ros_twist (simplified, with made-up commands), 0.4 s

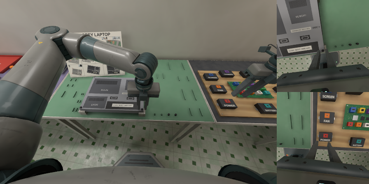R 453 -507 138, 0 0 -100, -10 -100 0, 40. L 397 -13 82, 0 0 -100, -1 -100 0, 22. Base. Camera 130 0 545, 62 2 -78, 3 -100 0

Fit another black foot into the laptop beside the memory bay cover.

right_twist: {linear: {x: 0.000, y: 0.000, z: 0.000}, angular: {x: 0.00, y: 0.00, z: 0.00}}
right_gripper: {position: 0.040}
left_twist: {linear: {x: -0.002, y: -0.027, z: 0.002}, angular: {x: 0.00, y: 0.00, z: 0.00}}
left_gripper: {position: 0.022}
cmd_vel: {linear: {x: 0.000, y: 0.000}, angular: {z: 0.000}}
